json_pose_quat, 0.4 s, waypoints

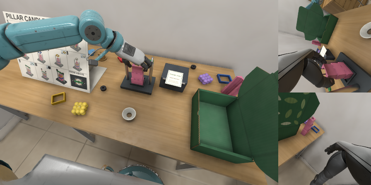R 429 -488 90, 0 0 -100, 100 0 0, 96, tips 15 -12 123, 21 106 124, 4 106 125. L 535 104 130, 46 -3 -89, 7 100 1, 53, tips 15 -12 124, 21 -81 125, 4 -80 125. Base. Head 12 54. Camera 172 16 455, 58 13 -81, 22 -98 0
{"right": {"position": [0.429, -0.488, 0.090], "rotation": [0.000, 0.707, 0.707, 0.000], "gripper": 0.096, "thumb": [0.015, -0.012, 0.123], "index": [0.021, 0.106, 0.124], "middle": [0.004, 0.106, 0.125]}, "left": {"position": [0.535, 0.104, 0.130], "rotation": [0.239, 0.035, 0.970, -0.005], "gripper": 0.053, "thumb": [0.015, -0.012, 0.124], "index": [0.021, -0.081, 0.125], "middle": [0.004, -0.080, 0.125]}, "base": [0.000, 0.000, 0.000], "head": [0.217, 0.939]}

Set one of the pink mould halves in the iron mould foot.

{"right": {"position": [0.429, -0.489, 0.089], "gripper": 0.072, "index": [0.017, 0.106, 0.124], "middle": [0.005, 0.046, 0.084]}, "left": {"position": [0.535, 0.102, 0.130], "gripper": 0.056, "thumb": [0.015, -0.013, 0.124], "index": [0.021, -0.080, 0.125], "middle": [0.003, -0.085, 0.125]}}
